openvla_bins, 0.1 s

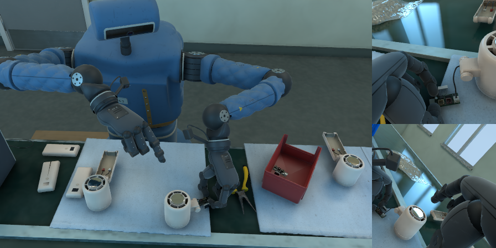R -99 72 701, 27 88 38, 65 12 -75, 62, tips 17 -7 124, 28 99 125, 6 44 75, -13 40 67. L 60 201 780, -37 83 41, -63 -55 54, 3, tips 17 -31 107, 25 -57 109, 6 -44 64, -13 -42 57. Camera 1418, 2 -76 -65

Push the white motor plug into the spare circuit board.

128 128 128 128 128 128 165 128 128 128 128 128 128 128 128 128 128 128 128 127 126 126 128 128 128 0 128 129 129 128 127 129 128 128 128 128 128 128
